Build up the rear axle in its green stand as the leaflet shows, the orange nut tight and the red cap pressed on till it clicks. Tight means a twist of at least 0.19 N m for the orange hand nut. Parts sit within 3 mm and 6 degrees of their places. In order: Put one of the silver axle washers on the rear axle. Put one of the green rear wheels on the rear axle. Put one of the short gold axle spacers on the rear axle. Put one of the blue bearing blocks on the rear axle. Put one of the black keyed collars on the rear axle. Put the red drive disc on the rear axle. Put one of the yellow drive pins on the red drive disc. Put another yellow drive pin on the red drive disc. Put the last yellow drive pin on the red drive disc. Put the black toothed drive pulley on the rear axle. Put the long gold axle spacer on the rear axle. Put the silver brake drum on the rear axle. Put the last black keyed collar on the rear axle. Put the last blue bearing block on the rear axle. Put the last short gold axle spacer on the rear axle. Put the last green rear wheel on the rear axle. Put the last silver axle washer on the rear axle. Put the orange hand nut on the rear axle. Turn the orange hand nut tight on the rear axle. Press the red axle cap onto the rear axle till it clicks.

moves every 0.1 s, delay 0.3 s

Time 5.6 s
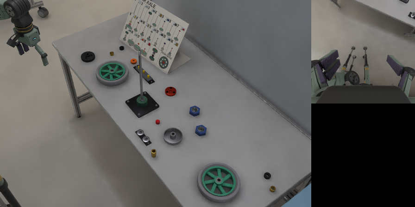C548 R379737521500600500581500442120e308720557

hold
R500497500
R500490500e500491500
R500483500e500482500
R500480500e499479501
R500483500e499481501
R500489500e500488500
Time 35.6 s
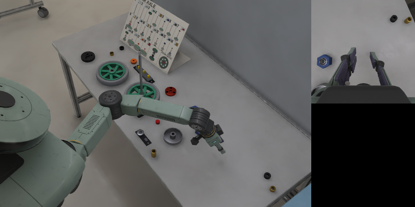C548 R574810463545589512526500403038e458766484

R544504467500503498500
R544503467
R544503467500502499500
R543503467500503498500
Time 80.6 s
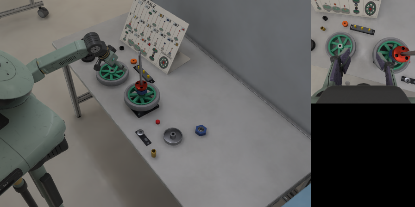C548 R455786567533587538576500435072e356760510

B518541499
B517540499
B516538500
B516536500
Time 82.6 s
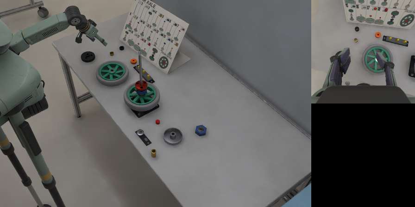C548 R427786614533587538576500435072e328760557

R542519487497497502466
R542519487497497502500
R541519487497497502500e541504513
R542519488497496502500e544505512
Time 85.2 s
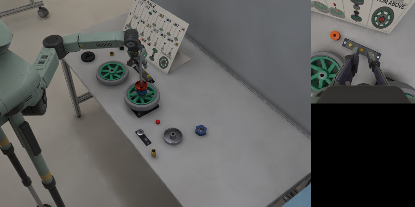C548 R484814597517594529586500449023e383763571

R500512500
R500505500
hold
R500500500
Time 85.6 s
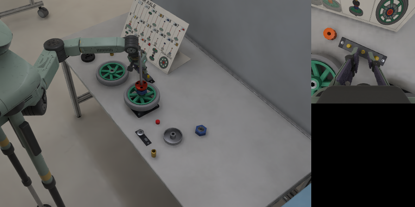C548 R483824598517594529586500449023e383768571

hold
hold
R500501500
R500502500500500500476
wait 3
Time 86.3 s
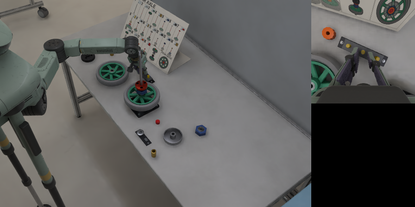C548 R483825598517594529586500449023e383769571

hold
hold
hold
hold
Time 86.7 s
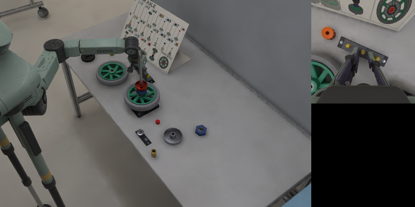C548 R483825598517594529586500449022e383769571

hold
hold
hold
hold
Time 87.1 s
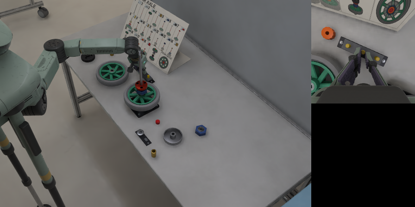C548 R484825598518594529586500449010e383769571

R499499501
R499489500500498500500
R499479499500496500500
R502480496500492500500
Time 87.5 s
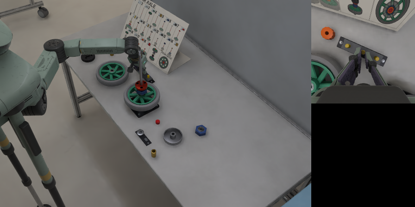C548 R484824598518594529586500448008e383769571

R502490496500492501500
R501498498
hold
R500500500500500500524
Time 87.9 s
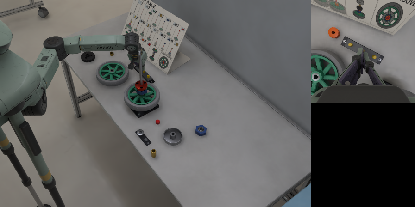C548 R484817596515594531590500457000e385765571

R500498501500503500500
R499496502500508500500
R498494502500512500500
R498492503500515500500
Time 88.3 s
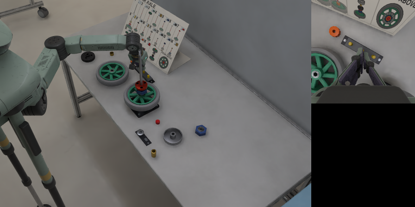C548 R484817596515594531590500457003e385765571

R499492503500516500500
R498492503500517500500
R498493502500514500500
R499495502500510500500
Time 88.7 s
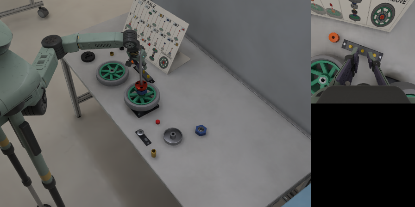C548 R483814598521594527579500438024e381763571

R499497501500506500500
R500499501
hold
hold
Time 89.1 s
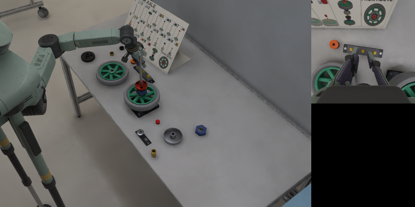C548 R482812598525594523567501426024e378762571

R500511500
R500521500
R500526500
R500525499e500515499
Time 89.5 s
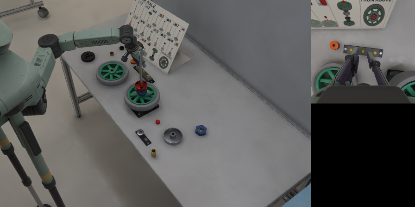C548 R483814599525594523567500426024e378763571

R500519499e500512499
R500512500e499508499
R499506501
R499504500
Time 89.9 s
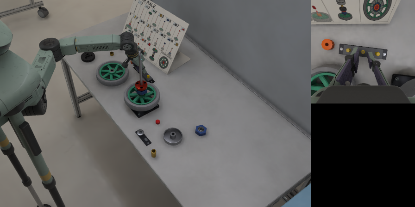C548 R483823598525594523567500426024e378768571

hold
hold
R500500500500500500476
hold
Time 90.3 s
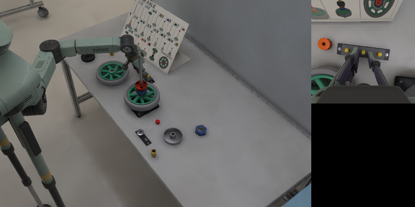C548 R482826598525594523567500426024e378770571

hold
hold
hold
hold
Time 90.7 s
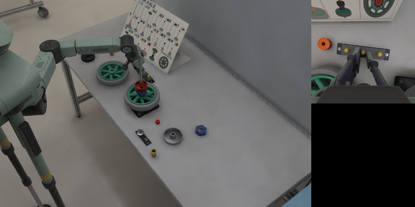C548 R482826598525594523567500426011e378770571

hold
hold
R500498500
R501488500500499500500
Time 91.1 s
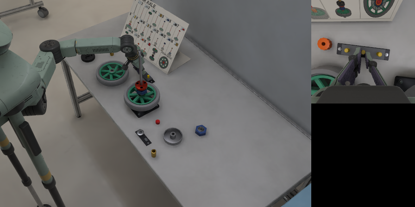C548 R482826598525594523567500426010e378770571

R501479499500498500500
R500483499
hold
R500500500
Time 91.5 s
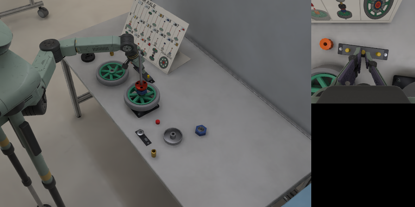C548 R483822598525594524568500427010e378769571

hold
R500499499500499500500
R501496497500493500500
R502493495500487500500
R502492493500483500500
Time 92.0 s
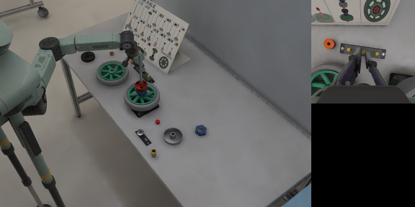C548 R483819598525594524569500427010e378766571

R503492492500482500500
R503493491500482500500
R502493492500482500500
R502493491500481500500e514497499
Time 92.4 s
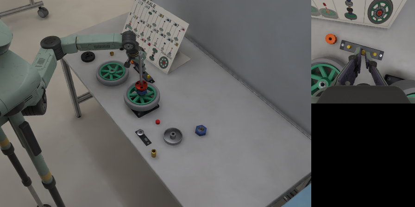C548 R483817596520594528582500443010e382764571

R502492492500481500500e516499498
R503493492500482500500
R503492492500482500500
R502495491500482501500
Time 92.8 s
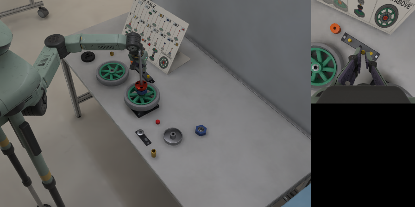C548 R484814592513594532593500464010e386762571

R502493492500482501500
R502492492500482500500
R503492491500481500500
R503493492500482500500
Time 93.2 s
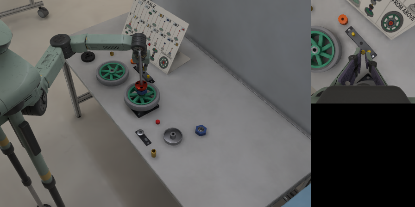C548 R485810588502594534600500494010e395760570

R503493491500482500500e515475495
R502493491500482500500e512469495
R502491491500482500500e513475494
R503492491499482500500e514479493
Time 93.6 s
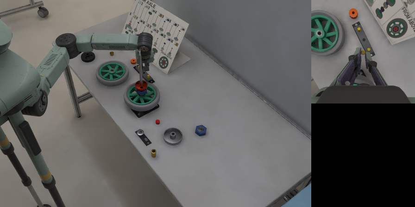C548 R487807585493594533598500522010e402755568

R502493492499482500500e515480492
R502492491500481500500e515480491
R502492491500481500500e514482491
R503492491500482500500e513484491
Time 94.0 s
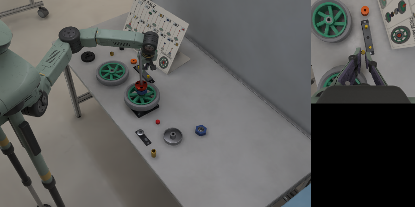C548 R488804581484594530588500548010e408745565

R503493492500482500500e513490492
R503493491500482500500
R503493491500482500500e511494493
R502493491500482500500e511489492
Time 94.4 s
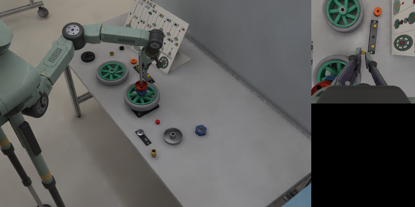C548 R489801578477594525574500567010e412740562

R502492491500481500500e510491492
R503492491500482500500
R503493491500482500500
R503493492500482500500
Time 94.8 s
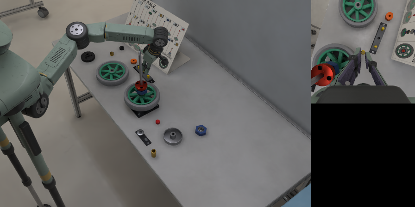C548 R490797573470594517549500587010e418735558

R503493491500482500500
R502493491500482500500
R502493491500482500500
R503493491499482500500
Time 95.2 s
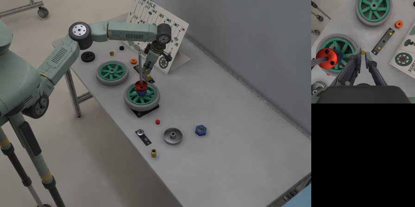C548 R491794569467594508523500597010e422735556

R503493491500482500500
R503493491500481500500
R503492491500482500500
R503492491500482500500
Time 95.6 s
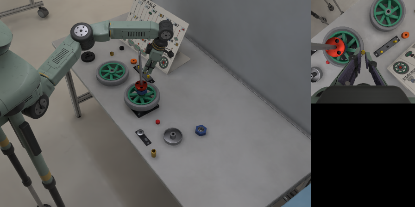C548 R492791565466594499496500600010e424735555

R503493491500481500500
R503493491499482500500
R503493492499482500500
R503493492500482500500
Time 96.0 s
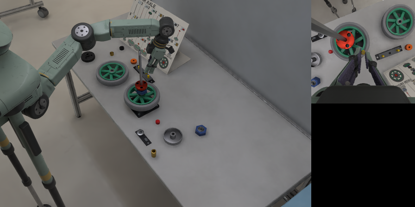C548 R494788562467594491472500596010e424735554

R503493491500482500500
R499496488500484500500
R493500486500487500500
R489505485500493500500
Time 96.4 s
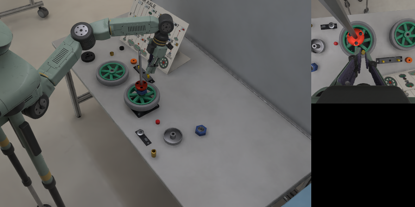C548 R495785558471594482447500585010e424734555

R487508486499497500500
R491506492
hold
hold
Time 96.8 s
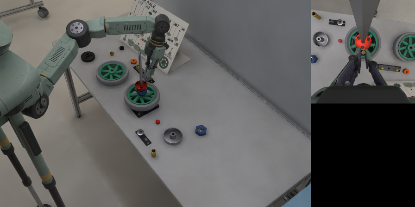C548 R492785552475594477432500573010e416732558

hold
R502506500
R502511500
R502512501
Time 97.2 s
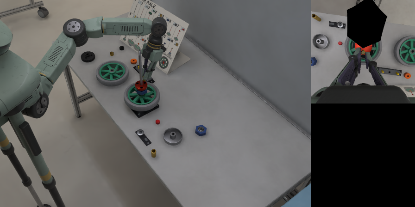C548 R490786550475594476432500573010e416733559

R501509501
R500508500
R500508500
R500505500
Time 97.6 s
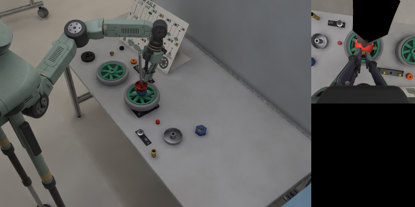C548 R491790550475594476432500573010e416734559

hold
R500501500
hold
R500501500500500500510
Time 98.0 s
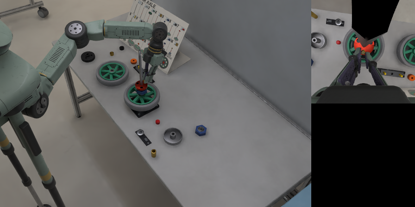C548 R491793551475594476432500573010e416736559

hold
hold
hold
R501498501
R505488504
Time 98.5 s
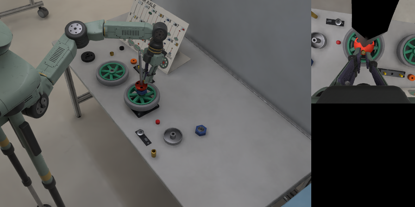C548 R491793551475594476432500573015e416736559

R508478507
R507483506
hold
hold
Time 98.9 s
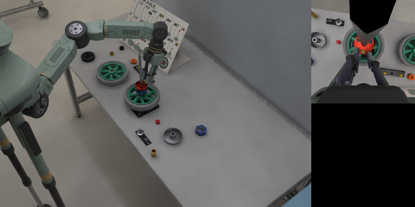C548 R492791551475594476432500573020e417735559

hold
R505494510500506500503
R510490520500512500500
R507495519500516500500
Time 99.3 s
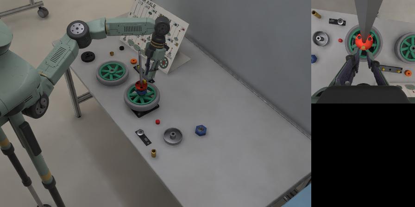C548 R494787553475594476432500573020e419734557

R500503513501518500500
R496506511501519500500
R495506511500519500500
R495506511500519500500
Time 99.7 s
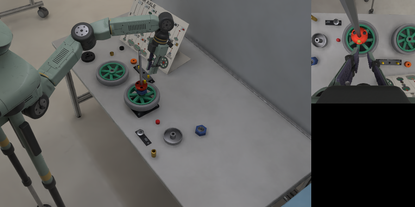C548 R496785560471594481446501584023e426735554

R495506511501518500500
R495506511501518500500
R495506511500519500500
R496506511500519500500
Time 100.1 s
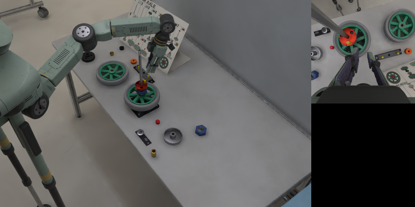C548 R494787564467594490472500596023e425735554

R496506511500518500500
R496506511500518500500
R496506510500519500500
R495506511500519500500
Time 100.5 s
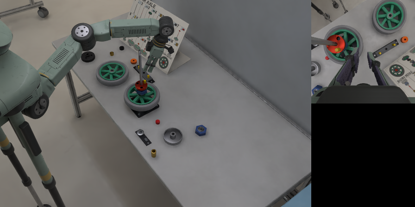C548 R492790569466594499497500600023e424735555

R495506511500518500500
R496506511500518500500
R496506511500519500500
R496505511500519500500
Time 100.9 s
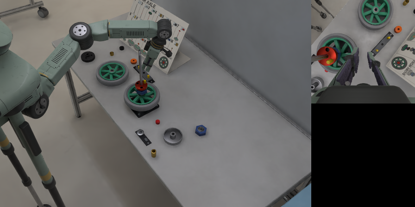C548 R490792573467594508525500597023e421735557

R496505511500518499500
R496506510500518499500
R496506510500518500500
R496506511500519500500
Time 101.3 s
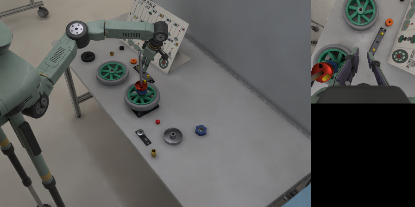C548 R488795578470594517551500586023e417735559

R496506511500519500500
R496506511500519500500
R496506511500519500500
R495506511500518500500
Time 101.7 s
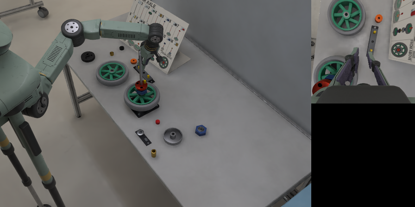C548 R486798583477594525575500566023e409735562

R496505510500518500500
R496506510500519500500
R496506510500519499500
R496506511500518499500
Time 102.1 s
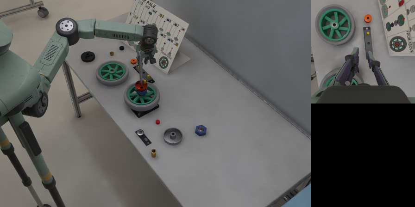C548 R484800588485594531591500542023e403735564

R496505511500518500500
R496506510500519500500
R496506510500519500500
R496506510500518500500
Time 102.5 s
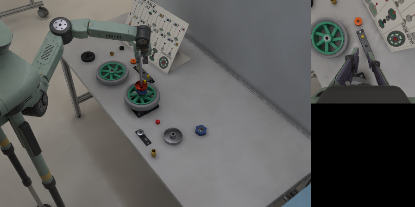C548 R483803592494594534598500519023e397736566

R496506510500518500500
R496506510500519500500
R496506510500519500500
R496506511500518500500
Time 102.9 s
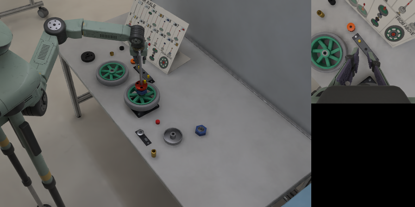C548 R481806597504594534599500487023e388738568

R496506511500518500500
R496506510500519500500
R495506510500519499500
R496505510500518499500
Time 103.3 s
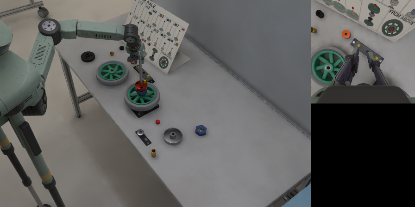C548 R479808601512594532593501463023e383740569

R496505510500518500500
R497505507500515500500
R497504506500511500500
hold
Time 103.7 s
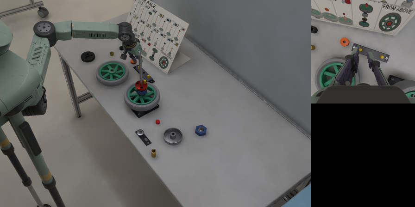C548 R477810605521594527579500438023e376744570

hold
R500500500500500500500
hold
hold
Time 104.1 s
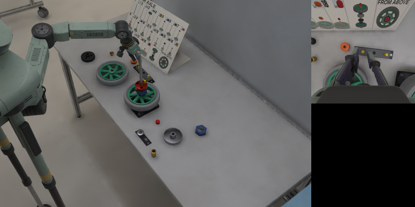C548 R476812608525594523567500426023e374747571

R500511500
R500521500
R499526500
R499524500
R499519499
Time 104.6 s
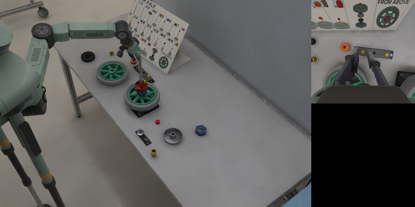C548 R476815608525594523567500426023e374749571

R500512500
R500507500
R500504500
hold
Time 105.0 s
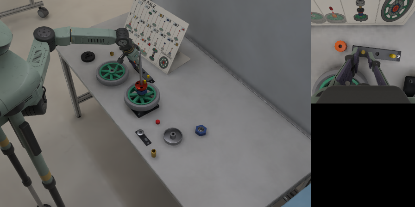C548 R476824608525594523567500426023e374753571

hold
R500500500500500500476
hold
hold
